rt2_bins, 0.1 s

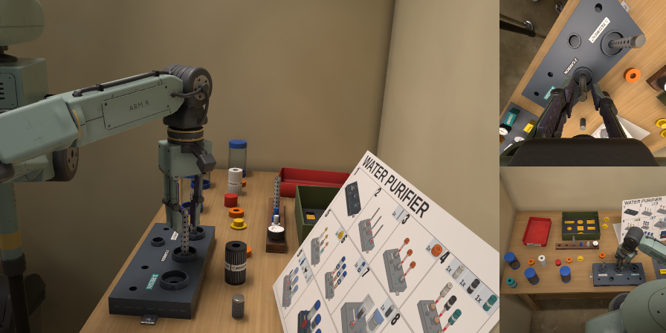R 491 -131 113, -1 0 -100, 91 42 -1, 30. Base. Camera 437 -935 459, 20 94 -29, 98 -20 4

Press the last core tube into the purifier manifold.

0 132 131 143 128 128 128 190 128 128 128
